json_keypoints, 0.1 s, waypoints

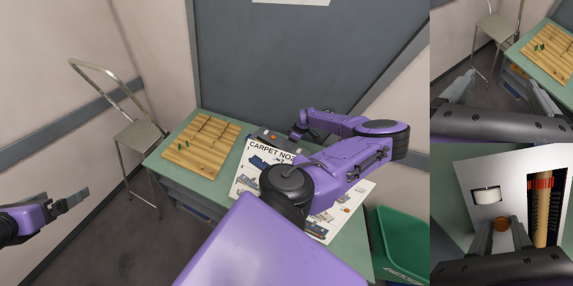R 126 -748 73, -1 0 -100, 2 100 0, 35. L 503 100 327, 57 -48 -67, -65 -76 0, 94. Base. Head -49 49. Camera 101 -59 708, 43 -49 -75, -75 -66 0
{"right": {"points": [126.9, -748.8, 192.9, 125.6, -776.0, 72.8, 126.6, -720.8, 73.0]}, "left": {"points": [434.4, 157.6, 407.5, 465.6, 56.7, 326.9, 539.4, 143.6, 327.4]}, "base": [0.0, 0.0, 0.000], "head": [-0.850, 0.853]}

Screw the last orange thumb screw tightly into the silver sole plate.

{"right": {"points": [126.6, -748.7, 193.5, 135.0, -774.6, 73.4, 117.7, -722.2, 73.6]}, "left": {"points": [434.4, 157.3, 407.6, 465.7, 56.4, 327.0, 539.4, 143.3, 327.5]}, "base": [-0.2, 0.0, 0.001]}
